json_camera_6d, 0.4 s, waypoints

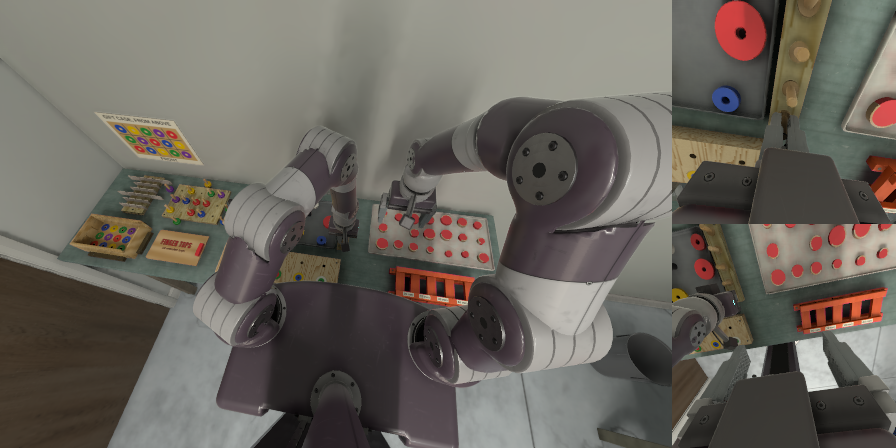R 168 -13 640, 0 48 88, 99 14 -8, 94. L 26 56 902, 0 48 88, 99 14 -7, 9. Base. Camera 876, 0 -48 -88
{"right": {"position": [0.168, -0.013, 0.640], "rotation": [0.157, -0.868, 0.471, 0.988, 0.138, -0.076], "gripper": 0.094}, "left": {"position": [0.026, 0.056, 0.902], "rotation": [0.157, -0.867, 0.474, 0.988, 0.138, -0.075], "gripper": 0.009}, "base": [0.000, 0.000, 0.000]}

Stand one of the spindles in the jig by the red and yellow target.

{"right": {"position": [0.169, -0.013, 0.640], "rotation": [0.157, -0.868, 0.471, 0.988, 0.137, -0.077], "gripper": 0.094}, "left": {"position": [0.002, 0.042, 0.870], "rotation": [0.157, -0.867, 0.473, 0.988, 0.138, -0.075], "gripper": 0.000}, "base": [0.000, 0.000, 0.000]}
